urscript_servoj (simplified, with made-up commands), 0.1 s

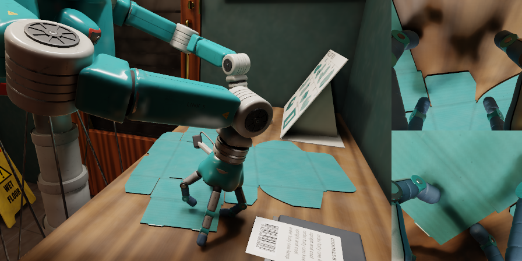R joints 59 28 -63 54 76 -90 32, 498 -218 7, -27 -1 -96, 96 4 -27, 46, tips 0 -30 111, 90 0 114, 0 30 110, -92 0 112. L joints 56 40 -65 76 68 -65 -87, 545 210 25, 17 -15 -97, 67 74 0, 101, tips 0 57 123, 57 0 123, 0 -57 123, -57 0 124. Torso joints 479. Base. Camera 563 -654 340, -19 92 -35, 98 20 1
right: servoj([1.0363, 0.4846, -1.1005, 0.9408, 1.3315, -1.5669, 0.5512])
right: rq_move(162)
right: set_thumb([0.000, -0.030, 0.111])
right: set_index([0.090, 0.000, 0.114])
right: set_middle([0.000, 0.030, 0.110])
right: set_ring([-0.092, 0.000, 0.112])
left: servoj([0.9741, 0.7058, -1.1329, 1.3337, 1.1936, -1.1426, -1.5247])
left: rq_move(52)
left: set_thumb([0.000, 0.057, 0.123])
left: set_index([0.057, 0.000, 0.123])
left: set_middle([0.000, -0.057, 0.123])
left: set_ring([-0.057, 0.000, 0.124])
set_torso([0.479])
set_base([0.000, 0.000, 0.0000])

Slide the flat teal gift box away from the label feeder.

right: servoj([0.9929, 0.5476, -1.1029, 1.0727, 1.3449, -1.5662, 0.6424])
right: rq_move(159)
right: set_index([0.094, 0.000, 0.110])
right: set_middle([0.000, 0.031, 0.112])
right: set_ring([-0.096, 0.000, 0.108])
left: servoj([0.9666, 0.7146, -1.1371, 1.3692, 1.1864, -1.1451, -1.5155])
left: rq_move(51)
left: set_index([0.058, 0.000, 0.123])
left: set_ring([-0.057, 0.000, 0.123])
